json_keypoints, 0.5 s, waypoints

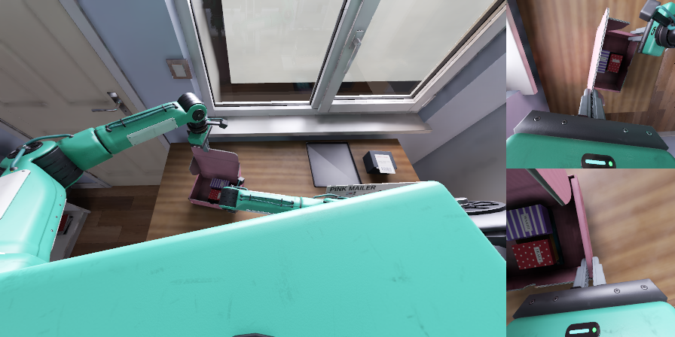R 404 5 59, 20 -8 -98, -40 -92 0, 9. L 592 84 287, -2 2 -100, -92 40 2, 2. Base. Head -12 60. Camera 121 -13 889, 48 -10 -87, -21 -98 0
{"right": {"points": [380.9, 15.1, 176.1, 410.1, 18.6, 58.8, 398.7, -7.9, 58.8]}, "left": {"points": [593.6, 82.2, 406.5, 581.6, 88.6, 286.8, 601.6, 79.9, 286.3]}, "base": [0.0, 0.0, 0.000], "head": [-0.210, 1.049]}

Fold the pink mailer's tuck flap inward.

{"right": {"points": [380.6, 15.3, 175.5, 408.1, 14.7, 58.3, 400.2, -3.7, 58.2]}, "left": {"points": [502.3, 123.6, 377.7, 550.6, 102.8, 269.3, 566.4, 95.9, 279.5]}, "base": [0.0, 0.1, 0.000]}
